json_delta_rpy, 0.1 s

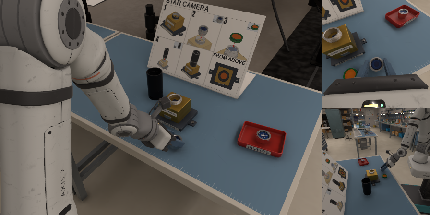R 468 268 895, 69 3 -72, 4 -100 0, 41. Camera 155 -208 1499, 38 67 -64, 85 -52 -4

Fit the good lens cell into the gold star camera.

{"arm": {"position": {"x": 5.4, "y": 8.0, "z": 14.2}, "rotation": {"roll": 0.0, "pitch": 0.0, "yaw": 0.8}, "grip": 0.27}}
